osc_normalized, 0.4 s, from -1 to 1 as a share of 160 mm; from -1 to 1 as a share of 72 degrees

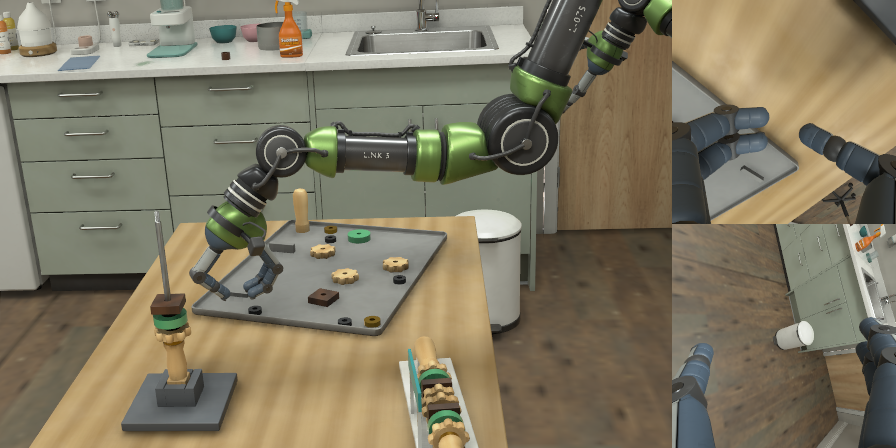R 496 -230 240, 83 -12 -54, 38 -58 72, 126, tips 0 -75 146, 12 74 147, -12 74 147. L 411 686 77, 8 3 -100, 30 95 5, 24, tips 0 21 129, 12 -20 131, -12 -20 130. Base. Camera -695 1393 675, 72 -59 -35, -65 -76 -6

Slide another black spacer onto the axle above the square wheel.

[0.000, 0.000, 0.000, 0.000, 0.000, 0.000, -1.00, 0.000, 0.000, 0.000, 0.000, 0.000, 0.000, 0.000, 0.000, 0.000, 0.208, -0.220, -0.136, -0.011, 0.049, -0.132, 0.62, 0.000, 0.000, 0.000, 0.000, 0.000, 0.000, 0.000, 0.000, 0.000, 0.000, 0.000, 0.000]
